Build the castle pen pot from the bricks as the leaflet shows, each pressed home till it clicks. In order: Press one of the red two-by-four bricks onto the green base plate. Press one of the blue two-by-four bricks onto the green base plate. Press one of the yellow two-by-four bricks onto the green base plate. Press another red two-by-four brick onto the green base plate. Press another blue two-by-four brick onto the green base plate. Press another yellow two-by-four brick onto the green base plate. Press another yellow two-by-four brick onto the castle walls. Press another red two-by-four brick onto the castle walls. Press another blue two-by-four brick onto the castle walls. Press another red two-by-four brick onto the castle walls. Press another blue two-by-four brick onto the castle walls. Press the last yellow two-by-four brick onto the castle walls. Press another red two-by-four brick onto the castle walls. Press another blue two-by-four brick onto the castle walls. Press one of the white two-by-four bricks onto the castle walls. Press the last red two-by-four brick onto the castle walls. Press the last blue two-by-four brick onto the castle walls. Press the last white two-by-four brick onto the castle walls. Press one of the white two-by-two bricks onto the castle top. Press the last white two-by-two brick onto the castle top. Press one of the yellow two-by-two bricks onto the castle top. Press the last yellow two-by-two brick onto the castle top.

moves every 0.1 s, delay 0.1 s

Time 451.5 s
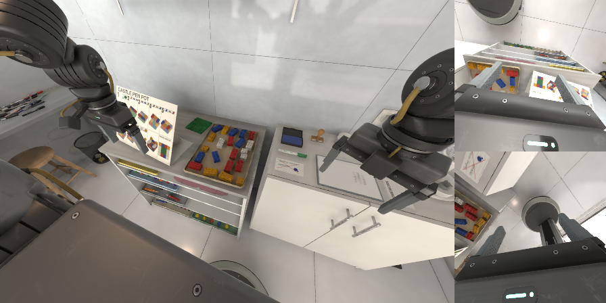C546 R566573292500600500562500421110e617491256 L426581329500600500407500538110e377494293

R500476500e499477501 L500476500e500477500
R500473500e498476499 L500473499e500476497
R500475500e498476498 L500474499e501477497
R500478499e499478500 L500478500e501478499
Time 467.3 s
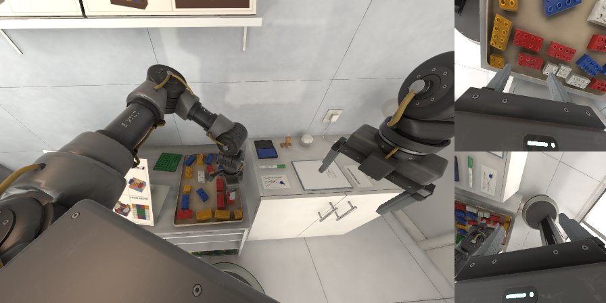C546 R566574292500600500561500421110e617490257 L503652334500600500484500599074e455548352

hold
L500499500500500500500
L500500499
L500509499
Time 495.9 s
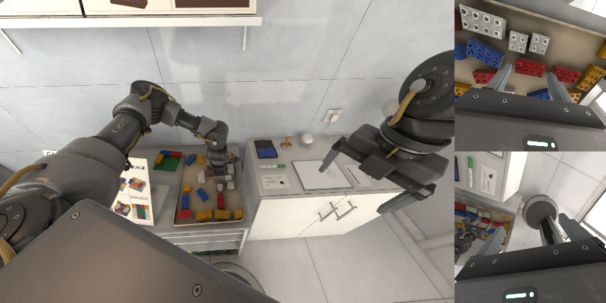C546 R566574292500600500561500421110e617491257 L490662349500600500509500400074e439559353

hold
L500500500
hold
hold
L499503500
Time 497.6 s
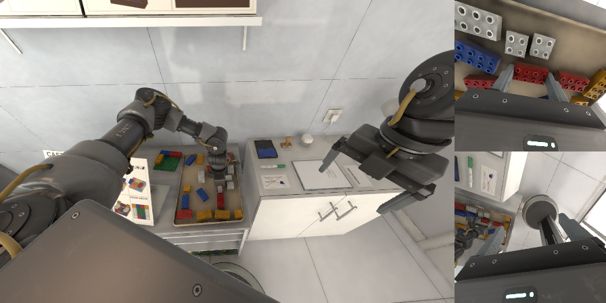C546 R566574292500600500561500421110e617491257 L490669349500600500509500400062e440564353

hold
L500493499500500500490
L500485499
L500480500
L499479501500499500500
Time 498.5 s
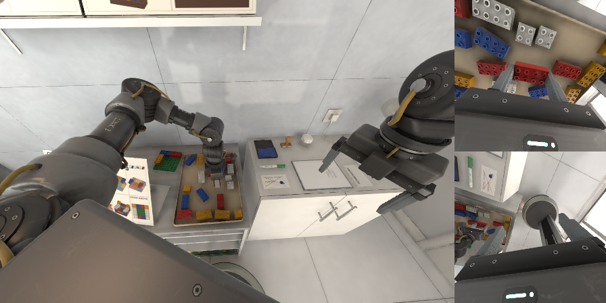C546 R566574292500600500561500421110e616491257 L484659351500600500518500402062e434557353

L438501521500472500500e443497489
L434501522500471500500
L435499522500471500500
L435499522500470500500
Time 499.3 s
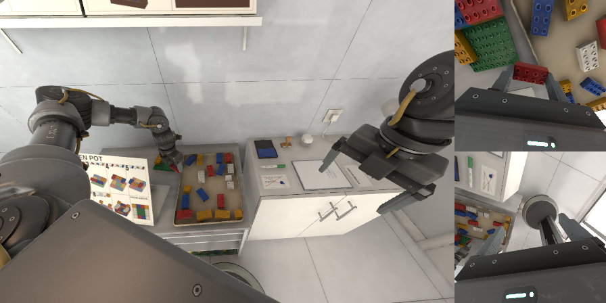C546 R566574292500600500561500421110e617491257 L429659368500600500586500450062e391555338

L442500519500474501500
L452499516501479501500
L468501511501486501500
L483503506500492500500
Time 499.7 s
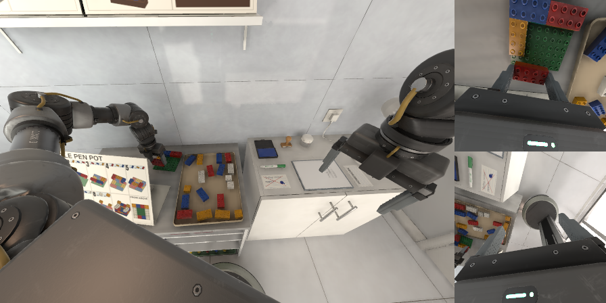C546 R566574292500600500561500421110e617490257 L405658376500600500599500484062e382556331

L495505502
L499506501
L501505500
L501503500
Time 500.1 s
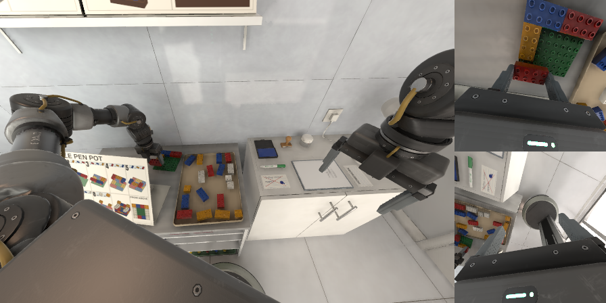C546 R566574292500600500561500421110e617490257 L403661377500600500599500488062e381557330

hold
hold
hold
L501503499
L502507499
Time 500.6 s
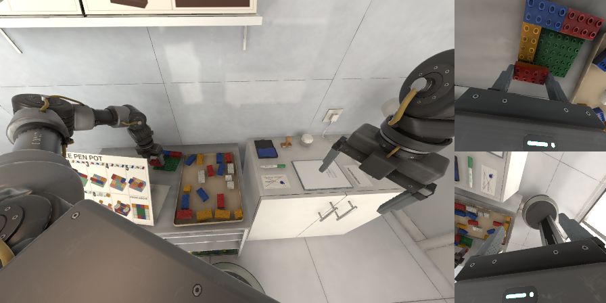C546 R566574292500600500561500421110e617490257 L403661377500600500599500488062e382557331

L501511500
L500512501
L500511501
L501509500
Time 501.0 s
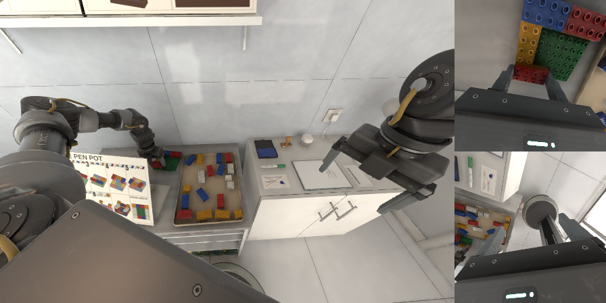C546 R566574292500600500561500421110e617490257 L403666377500600500599500488062e383559332

L501505500
hold
hold
hold
L500507500
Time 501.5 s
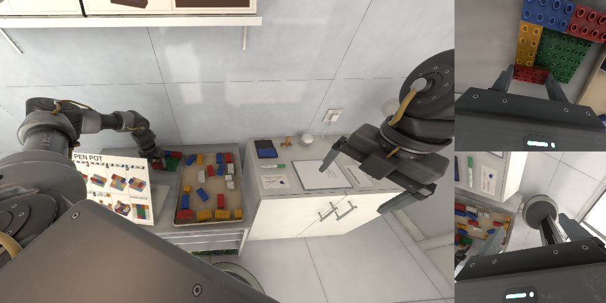C546 R566574292500600500561500421110e617490257 L403668377500600500599500488062e384561332

L500513500
L500515500
hold
L500507500
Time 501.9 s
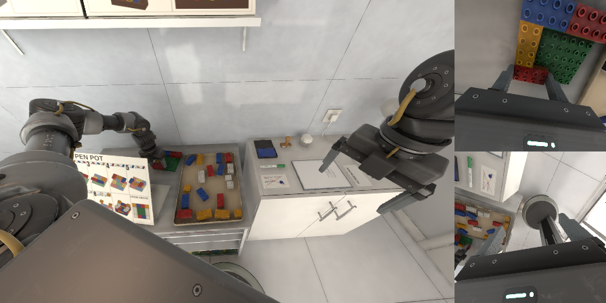C546 R566574292500600500561500421110e616491258 L403669378500600501599500488062e384562334

L500501500
L500500500
hold
hold
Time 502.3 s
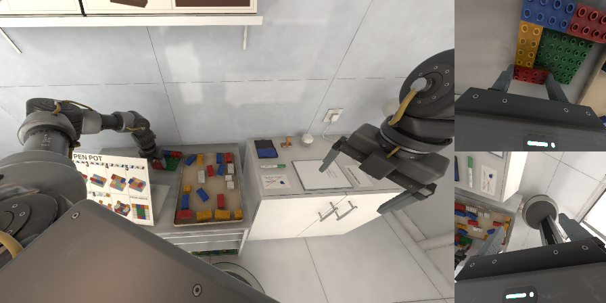C546 R566574292500600500561500421110e617490257 L404668377500600500599500488062e384561332

hold
hold
L500500499500500500512
hold
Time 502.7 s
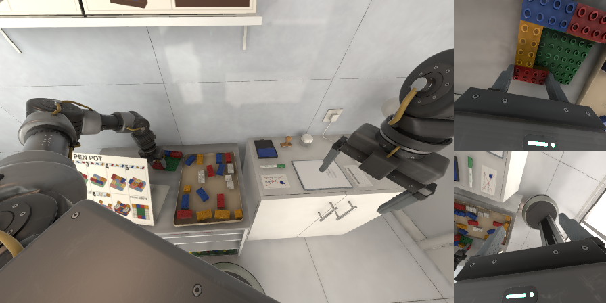C546 R566574292500600500561500421110e617490257 L403668377500600500599500488062e384561332

hold
L500500500
hold
L500495500
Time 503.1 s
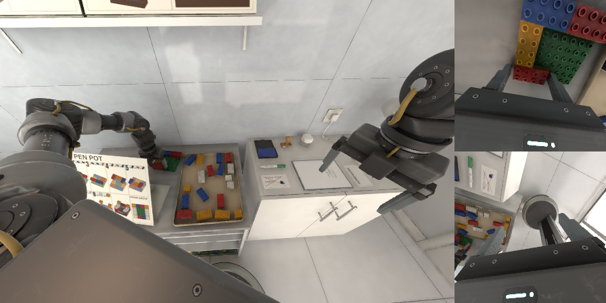C546 R566574292500600500561500421110e617490257 L403668377500600500599500488074e384561332

L500489500
L500483500
L501481500
L506484499500499500500
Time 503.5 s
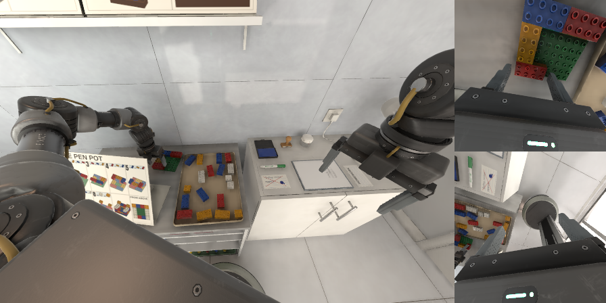C546 R566574292500600500561500421110e617490257 L403663377500600500599500488074e382559331

L514489499500499500466
L531495497499498500500e513495511
L549499494499496500500
L560500489500495500500
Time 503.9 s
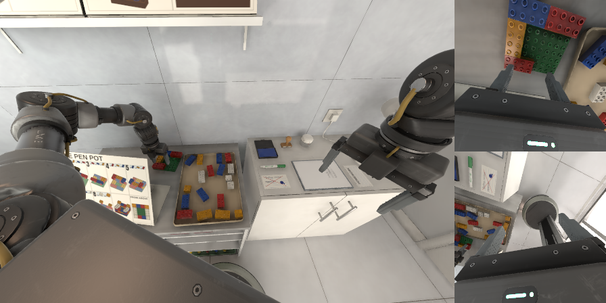C546 R566574292500600500561500421110e617491257 L413659376500600500600500490059e384557333

L561500483500495500500
L559499477500496500500
L556500469500496500500e525502514
L546501459500495500500e521503511
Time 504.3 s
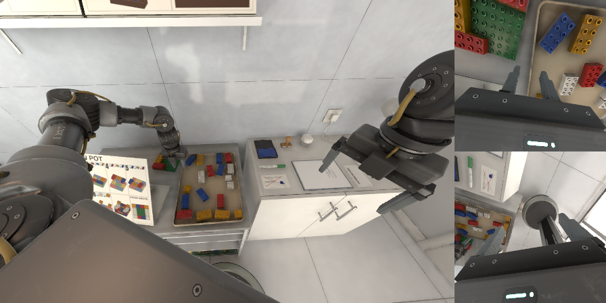C546 R566574292500600500561500421110e617491257 L439659368500600500600500497040e394558340

L537500449500495500500e514504507
L522500442500495499500e505505502
L509500440499495499500
L498501442499496500500
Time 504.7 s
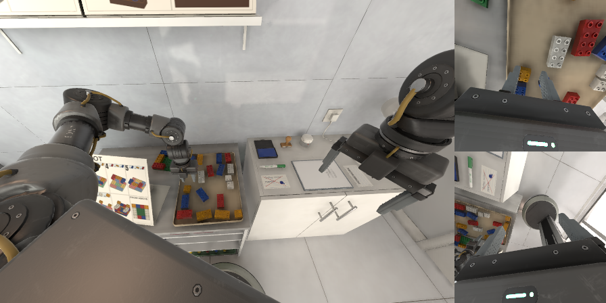C546 R566574292500600500561500421110e616490257 L453659346500600501600500505040e400559343

L492503450499496500500
L492505466
L494507481
L497506492500499500500
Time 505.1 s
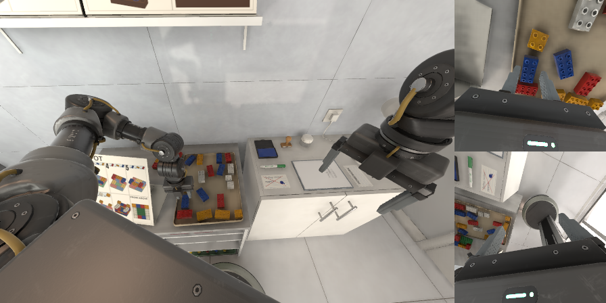C546 R566574292500600500561500421110e617490257 L451661328500600500600500509040e399563342

L499504498
L500502500
hold
hold
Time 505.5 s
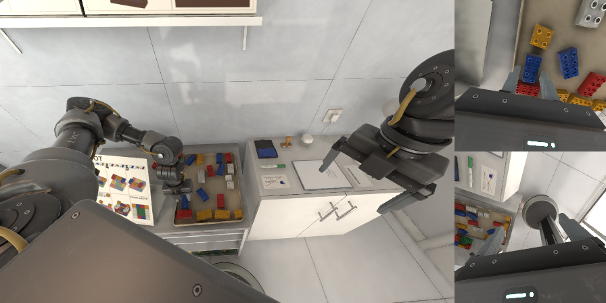C546 R566574292500600500561500421110e617490257 L450662326500600500599500510040e399565341

L501503499500499500500
L502506499500498500500
L502511499
L501513499
L500511500
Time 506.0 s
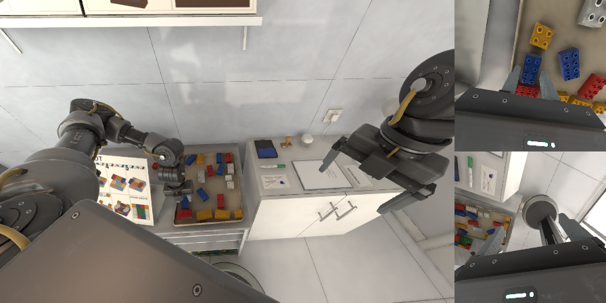C546 R566574292500600500561500421110e617490257 L451665326500600500599500512040e400567342

L500508500
hold
hold
hold
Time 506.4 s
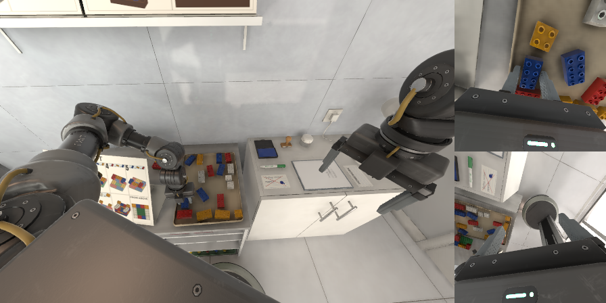C546 R566574292500600500561500421110e617490257 L451669326500600500599500512040e400570341

L500500500500500500479
hold
hold
hold
hold
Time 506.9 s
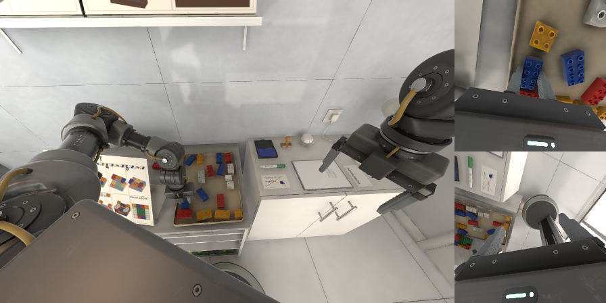C546 R566574292500600500561500421110e617490257 L451669326500600500599500512030e400570341

hold
L500493499
L500485499
L500480500
L500479501e499484502
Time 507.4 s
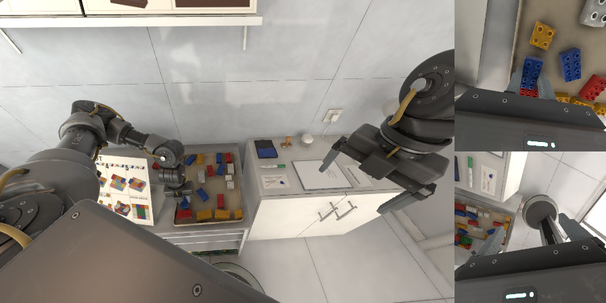C546 R566574292500600500561500421110e617490257 L451665326500600500599500512030e399568341

L500483507500496500500e499485501
L500489516500490500500e498487500
L499495532499481500500
L497499547500473500500
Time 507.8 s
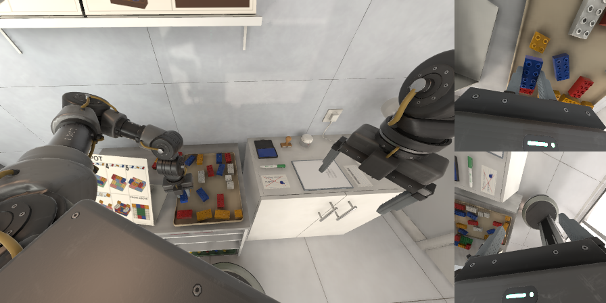C546 R566574292500600500561500421110e617491257 L451659331500600500598500522030e398562342

L493500556500468500500
L488500558500466500500
L480500554501466500500
L472500551501465500500
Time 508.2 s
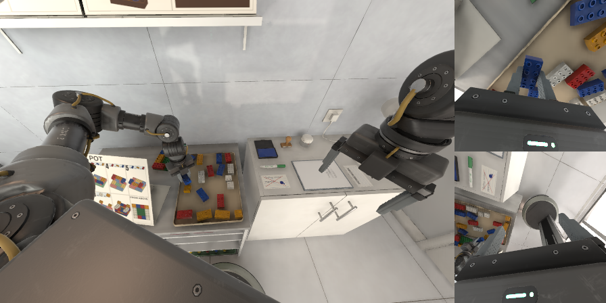C546 R566574292500600500561500421110e617491257 L447659354500600499576500565030e396560341

L463500542501466500500
L456500535500466501500e486496491
L455500525500469501500
L459499518501474500500
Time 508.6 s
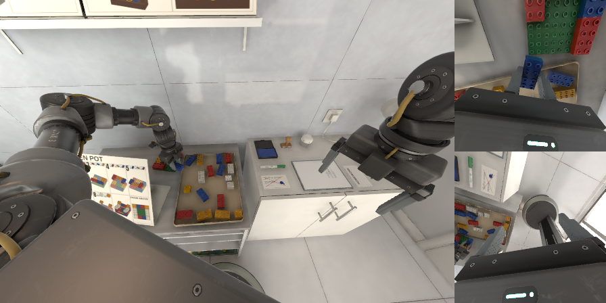C546 R566575292500600500561500421110e617491257 L430660372500600499534501594030e391560338

L472501509501483500500
L486503504500491500500
L495506501
L499507500
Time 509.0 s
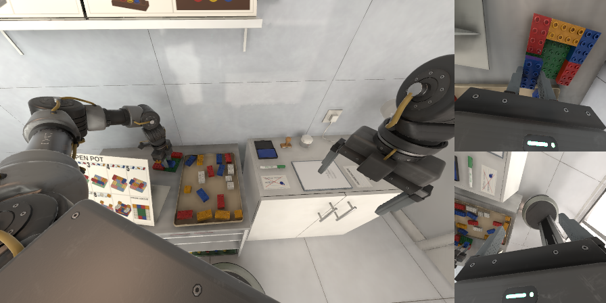C546 R566575292500600500561500421110e617491258 L419661375501600500512500599030e386560334

L500505500
L500502500
hold
hold
hold
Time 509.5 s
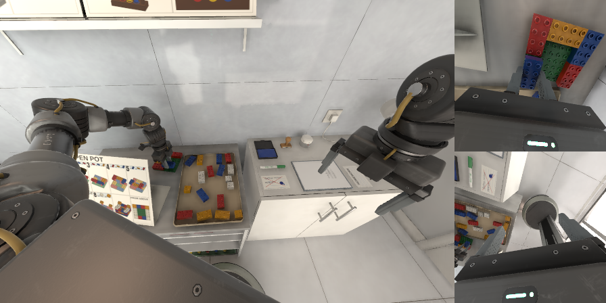C546 R566575292500600500561500421110e617491257 L419662375500600500512500599030e387562334

L501504499
L502508499
L500511499
L499512500
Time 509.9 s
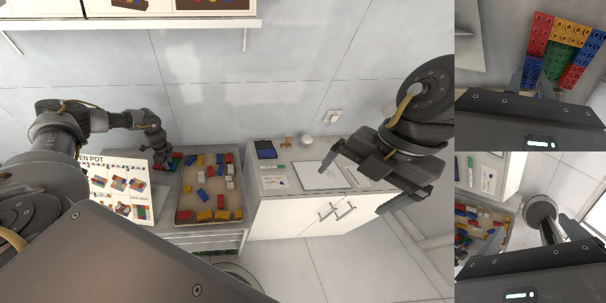C546 R566575292500600500561500421110e617491257 L420665375500600500512500599030e387563335

L499511500
L500508500
L500505500
hold
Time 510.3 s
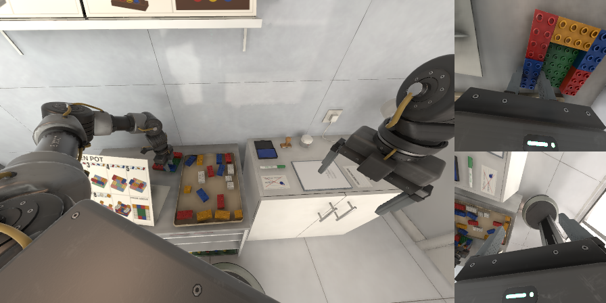C546 R566575292500600500561500421110e617491257 L419669375500600500513500599030e388565335

hold
hold
L500508500
L500513500
L500515500
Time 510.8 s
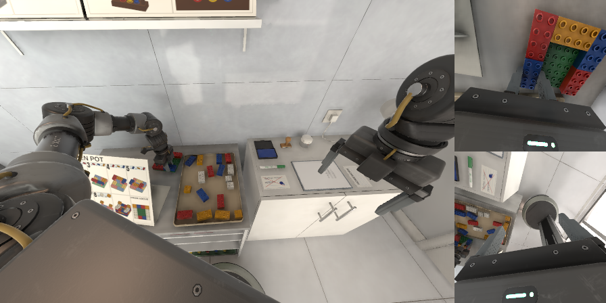C546 R566575292500600500561500421110e617491258 L419669375500600500513500599030e388565336

hold
L500507500
L500502499
L500501499
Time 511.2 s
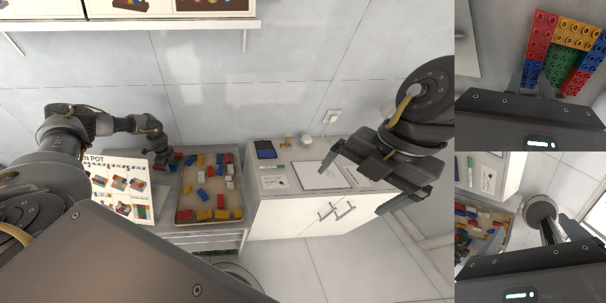C546 R566575292500600500561500421110e617491258 L419670376500600501513499599030e388566336

hold
hold
hold
L501500500500500500512
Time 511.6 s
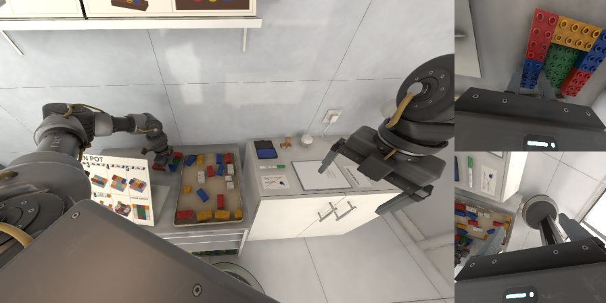C546 R566575292500600500561500421110e617491258 L419670375500600500513500599030e388566335

hold
hold
L500500500
L500499500
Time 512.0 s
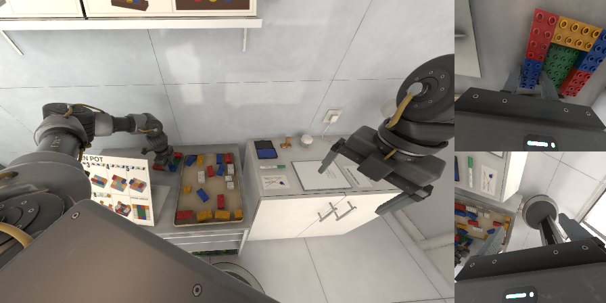C546 R566575292500600500561500421110e617491257 L419670375500600500513500599042e388566335

L500494500
L500487500
L500482499
L501481499
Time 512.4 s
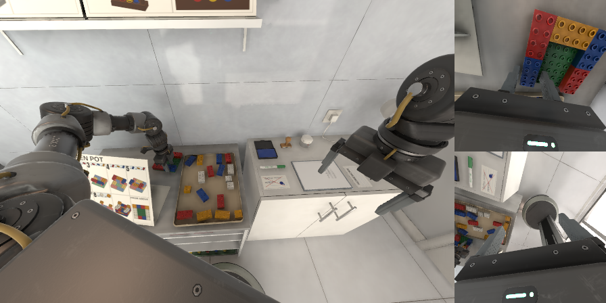C546 R566575292500600500561500421110e617491257 L419667375500600500513500599042e388564335

L507485498
L516491495499500500497
L534496489e514498510
L550499482e523500515
